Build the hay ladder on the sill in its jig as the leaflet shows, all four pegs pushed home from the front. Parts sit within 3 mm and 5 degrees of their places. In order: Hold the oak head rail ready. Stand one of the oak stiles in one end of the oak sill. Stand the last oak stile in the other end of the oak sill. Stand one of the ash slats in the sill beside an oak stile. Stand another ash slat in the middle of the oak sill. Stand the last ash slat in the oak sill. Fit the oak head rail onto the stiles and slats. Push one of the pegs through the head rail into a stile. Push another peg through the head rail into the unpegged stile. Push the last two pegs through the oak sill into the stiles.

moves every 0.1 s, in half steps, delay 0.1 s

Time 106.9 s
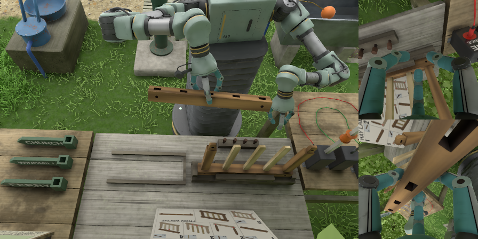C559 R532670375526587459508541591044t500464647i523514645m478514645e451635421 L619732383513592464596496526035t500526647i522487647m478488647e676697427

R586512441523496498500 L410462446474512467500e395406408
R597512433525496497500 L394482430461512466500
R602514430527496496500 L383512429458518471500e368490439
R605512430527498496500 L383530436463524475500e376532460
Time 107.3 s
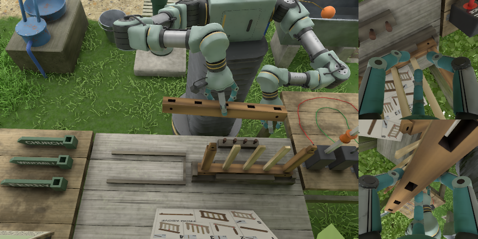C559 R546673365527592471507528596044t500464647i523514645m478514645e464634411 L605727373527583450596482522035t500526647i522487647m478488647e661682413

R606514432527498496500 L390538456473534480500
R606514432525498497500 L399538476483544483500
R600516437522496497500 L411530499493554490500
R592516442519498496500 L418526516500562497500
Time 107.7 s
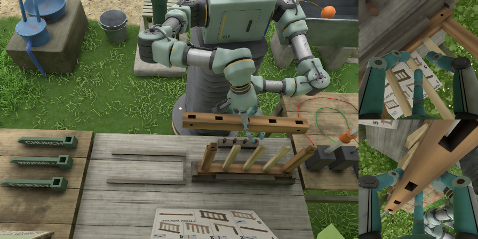C559 R563676353530595487505512599044t500464647i523514645m478514645e485635399 L586733365525571434596472506035t500526647i522487647m478488647e643688408

R576520451515498497500 L434524532512564504500
R563522460510500497500 L449530541525562507500
R548524468 L472542544540552508500
R540520477502500499500 L490550541551542510500
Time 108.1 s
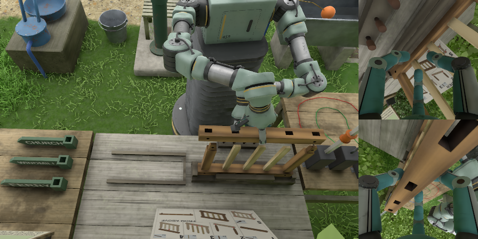C559 R575680345531595496504503600044t500463647i523514645m478514645e503639393 L575738369500576435592475471035t500526647i522487647m478488647e644694410

R527516483502500499500 L505548535555526512500
R517510490 L511538529551516513500
L511522522539506509500
L509512516526502506500
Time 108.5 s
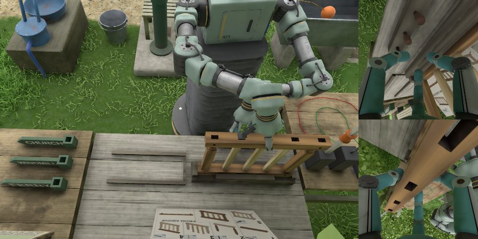C559 R580684342532595498504501600044t500463647i523514645m478514645e512642392 L575747375487591461587492452035t500526647i522487647m478488647e651694412

L503504510515500504500
hold
hold
hold
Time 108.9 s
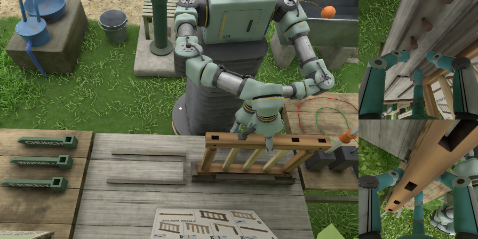C559 R580684342532595498504501600044t500463647i523514645m478514645e512642392 L575748377485594470587499451035t500526647i522487647m478488647e652694413

hold
hold
R501494504
R502494506
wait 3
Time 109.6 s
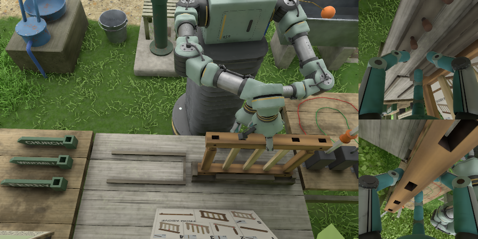C559 R581684342532595498504501600044t500463647i523514645m478514645e512642392 L576748377485594470587499451035t500526647i522487647m478488647e652694413

hold
R498500504
R498504504498500501500
R496508505
R499510506
R499510506
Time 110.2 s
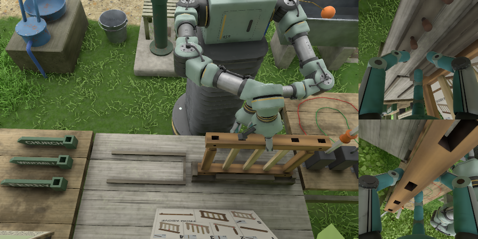C559 R580685342531595497504501600044t500463647i523514645m478514645e512643392 L576748377485594470587499451035t500526647i522487647m478488647e652694413

R501510504
R500510503
R500510503
R498510504
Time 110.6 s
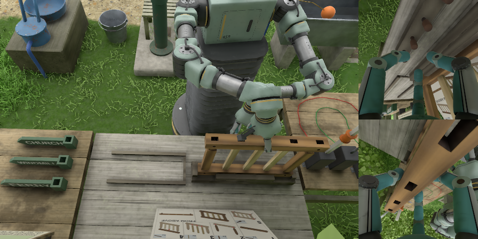C559 R581687342531595497504502600044t500463647i523514645m478514645e511644391 L576748377485594470587498451035t500526647i522487647m478488647e652694413

R499510506
R499510506
R501508504
R500508503
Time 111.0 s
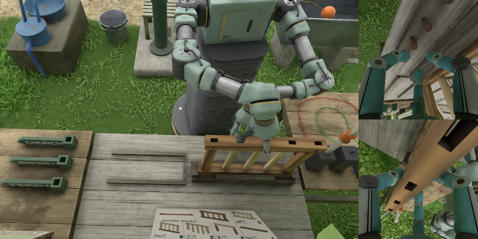C559 R580690342531595497504502600044t500463647i523514645m478514645e510646391 L576748377485594470587499451035t500526647i522487647m478488647e652694413

R500508503
R498510504e506504498
R498510504
R498510504
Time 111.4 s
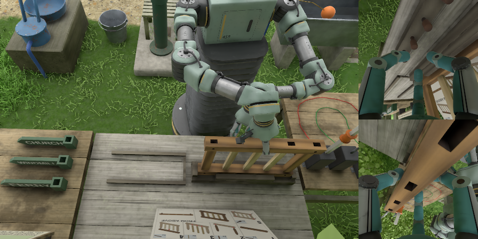C559 R580692342531595497504502600044t500463647i523514645m478514645e510647391 L576748377485594470587499451035t500526647i522487647m478488647e652694413

R500510503
R500510503
R500508503
hold
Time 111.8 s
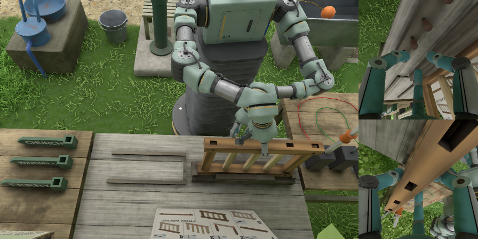C559 R580695342531595497504502600044t500463647i523514645m478514645e510648391 L576748377485594470587498451035t500526647i522487647m478488647e652694413

R499498506
R499496506
hold
hold
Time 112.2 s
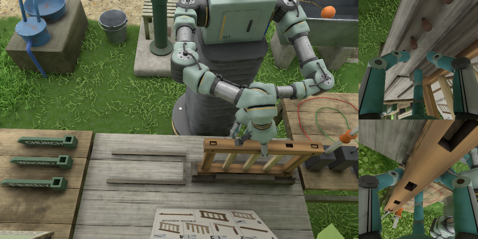C559 R580696342531595497504502600044t500463647i523514645m478514645e509648391 L576748377485594470587498451035t500526647i522487647m478488647e652694413

L502518503
L502538506499502498500
L502556506
L501558504
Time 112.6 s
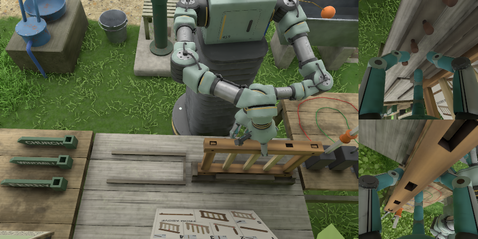C559 R580696342531595497504502600044t500463647i523514645m478514645e509648391 L576752377485594470587498451035t500526647i522487647m478488647e652696413

L500548503
L500536503t500496500i496502500m504502500
L500518503t500495500m505502500
Lt500495500i495503500m505503500
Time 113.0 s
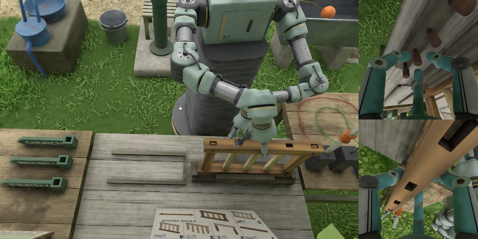C559 R580696342531595497504502600044t500463647i523514645m478514645e509648391 L576760377485594470587498450032t500524647i521488647m479488647e652702416

Lt500495500i495503500m505503500
Lt500495500i495503500m505503500
Lt500495500i495503500m505503500
Lt500495500i495503500m505503500
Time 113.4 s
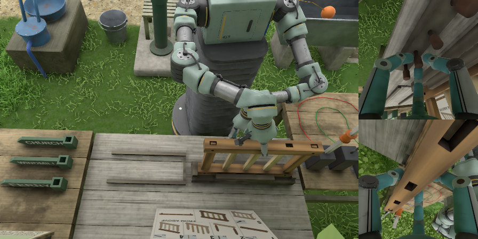C559 R580696342531595497504502600044t500463647i523514645m478514645e509648391 L576761377485594470587498450017t500517647i514492647m486492647e652703416

Lt500495500i495503500m505503500
Lt500499500i498501499m503501499
Lt500494497i492505495m509505495
Lt500490494i486508491m515508490
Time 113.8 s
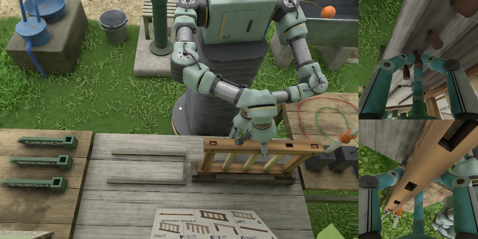C559 R580696342531595497504502600044t500463647i523514645m478514645e509648391 L576760377485594470587498450013t500515647i513493647m488493647e652703416

Lt500487492i483510489m517510489
Lt500487493i484509490
Lm515509490
Lt500488494
hold
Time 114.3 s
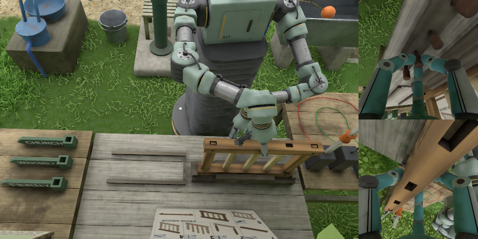C559 R580696342531595497504502600044t500463647i523514645m478514645e509648391 L576761377485594470587498450011t500514646i512493646m489494646e652703416

hold
L500486503
L500474503
L498452501
L496432501496504498500
L486418498488514486500
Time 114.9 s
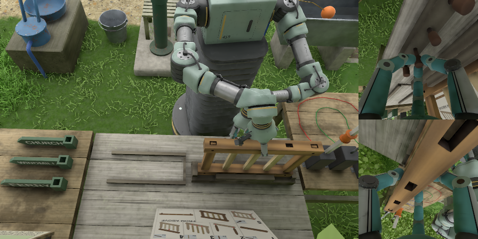C559 R580696342531595497504502600044t500463647i523514645m478514645e509648391 L576758377485594470587498450011t500514646i512494646m489494646e652701415

L473412497479526473500
L457414494469540456500
L445418492461552445500
L437420491453560438500e389426461
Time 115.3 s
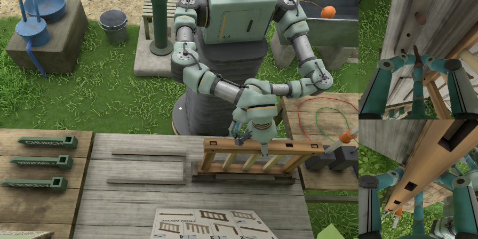C559 R581696342531595497504502600044t500463647i523514645m478514645e509648391 L573744376492592462579483441011t500514646i512494646m489494646e646690409

L437422491451562434500m514510491e389432471
L437420491451562434500e393438480
L439420490451562434500
L439422490451562434500
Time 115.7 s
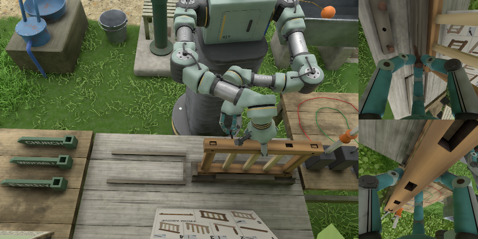C559 R580696342531595497504502600044t500463647i523514645m478514645e509648391 L561730373507576436536438430011t500514646i512494646m489494646e624674403

L439422490451562434500
L440422488453560433500
L441422490453560433500
L443424489451560432500
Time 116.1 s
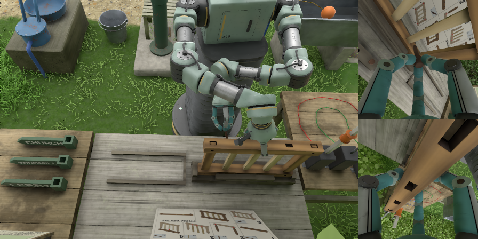C559 R580696342531595497504502600044t500463647i523514645m478514645e509648391 L551717370505553415485416447011t500514646i512494646m489494646e612665403

L445424488451562432500
L447428488454558435500
L453432489458552441500
L464446494468540454500
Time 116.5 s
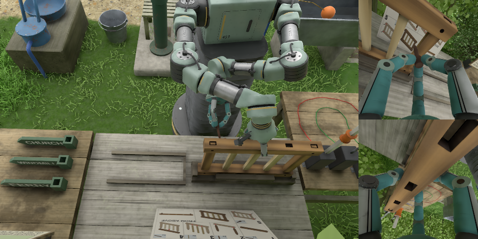C559 R580696342531595497504502600044t500463647i523514645m478514645e509648391 L542705367491531405445419478011t500514646i512494646m489494646e608659404

L475460496478530469500
L487478499490516483500
hold
L501494502499502498500
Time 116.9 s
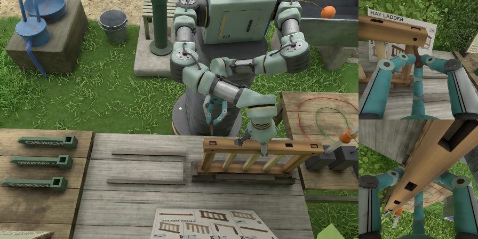C559 R580696342531595497504502600044t500463647i523514645m478514645e509648391 L537698366478520404427432503011t500514646i512494646m489494646e607650405

hold
L502496503
hold
hold
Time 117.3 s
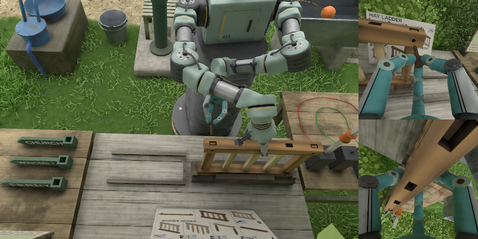C559 R580696342531595497504502600044t500463647i523514645m478514645e509648391 L537698366477520405426433504011t500514646i512494646m489494646e607649405

hold
L503498505
hold
Li485510491
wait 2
L501498502
L502496496497500500500
L503496493494500499500
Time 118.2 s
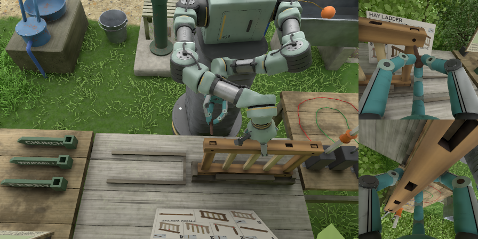C559 R580696342531595497504502600044t500463647i523514645m478514645e509648391 L537698366478520405426433504011t500514646i512494646m489494646e607650405

L503494490
L503496490494500499500
L502494489494500499500m513510492
L502496489
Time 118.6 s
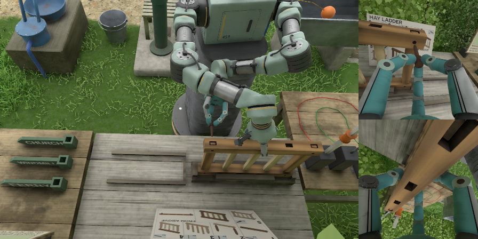C559 R580696342531595497504502600044t500463647i523514645m478514645e509648391 L537697364478517404426433505011t500514646i512494646m489494646e607650405

L500500490
L499502491e503510498
L499504491e505516497
L500504490e509516496
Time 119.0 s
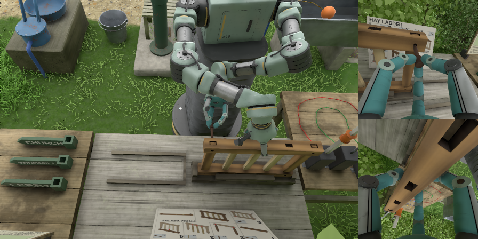C559 R580696342531595497504502600044t500463647i523514645m478514645e509648391 L536698362478516404426434507011t500514646i512494646m489494646e607651405

L502500489e514518495
L502498489e512514496
L502496489e512512496
L502496489e504502499
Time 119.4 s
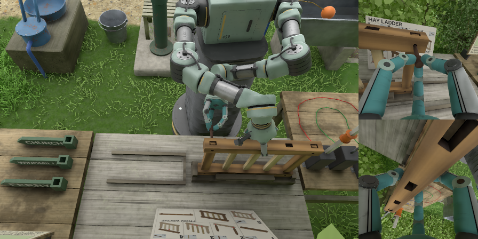C559 R580696342531595497504502600044t500463647i523514645m478514645e509648391 L536698359478516404426433506011t500514646i512494646m489494646e608653404

L502496489e504500499
L502496489
L501496487
L501496487
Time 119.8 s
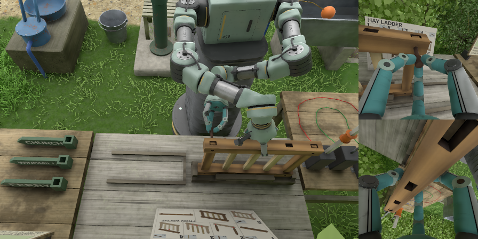C559 R580696342531595497504502600044t500463647i523514645m478514645e509648391 L536698357478516404426433506011t500514646i512494646m489494646e609653404

L501498487
L502498489
L502498489
L502496489
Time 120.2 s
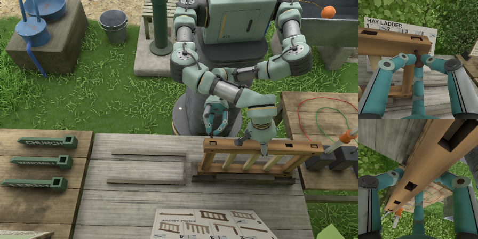C559 R580696342531595497504502600044t500463647i523514645m478514645e509648391 L536698354478516404426433506011t500514646i512494646m489494646e609653404

L502496489
L502496489
L502496489
L501496487
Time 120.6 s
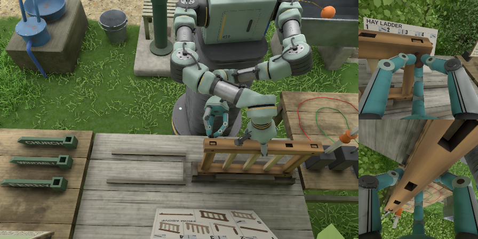C559 R580696342531595497504502600044t500463647i523514645m478514645e509648391 L536698352478516404426434507011t500514646i512494646m489494646e609652404

L501498487
L502498489t500487493i486510491
hold
hold
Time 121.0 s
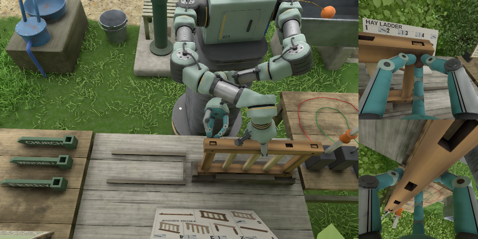C559 R580696342531595497504502600044t500463647i523513645m478514645e509648391 L536698349478516404426433506011t500514646i512494646m489494646e609652404

hold
Lt500488494i487509492m512509493
Lt500494498i494504497m505504497
Lt500501500i501500500m499500500
Lt500502500i502499500m499499500
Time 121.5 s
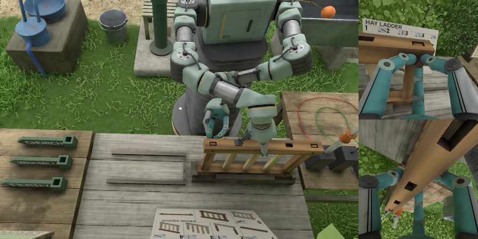C559 R580696342531595497504502600044t500463647i524513645m478514645e509648391 L536698349478516404426433507011t500515646i512494646m489494646e609652404

Lt500503500i503498500m498499500
Lt500503500i503498500m497498500
Lt500509500i509494501m491494500
Lt500507500i511493501
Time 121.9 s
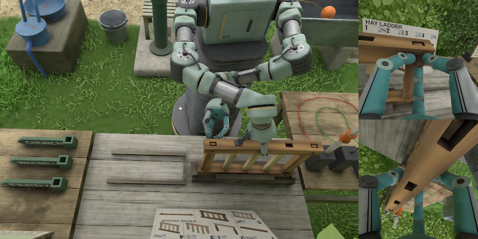C559 R580696342531595497504502600044t500463647i524513645m478514645e509648391 L536698349478516404426433506018t500519647i514493646m485493647e609652404

Li511493501
Rt500519494i498491498 Li509494500
hold
L501494509
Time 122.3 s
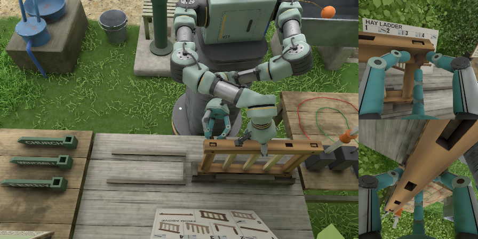C559 R580696342531595497504502600044t500463647i524513645m478514645e509648391 L536698349478516404426433506035t500525647i523487646m478488647e609652404

L501494519i503498502
L503492539
L506490560500500503500i500500502
L513498570504492512500i497502500
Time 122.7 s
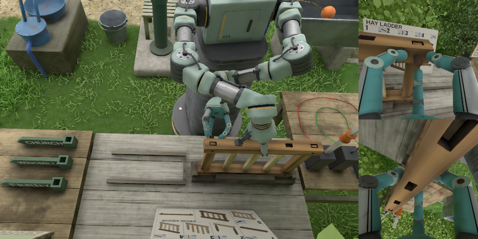C559 R580696342531595497504502600044t500463647i524513645m478514645e509648391 L536698351478516404426433506039t500525647i527484647m478488647e609652404

L521508568510484527500i495503499
L534526554520470545500e514584492
L545538542527458562500e521606495
L552546532530450574500
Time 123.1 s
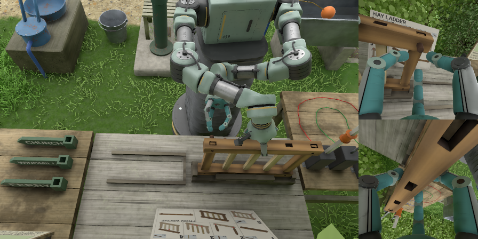C559 R580696342531595497504502600044t500463647i524513645m478514645e509648391 L539699362483518403434425498036t500525647i523486647m478488647e611659403

L556552527532446580500
L557552525533444584500
L557552525533442584500
L559552524535442583500e531616530
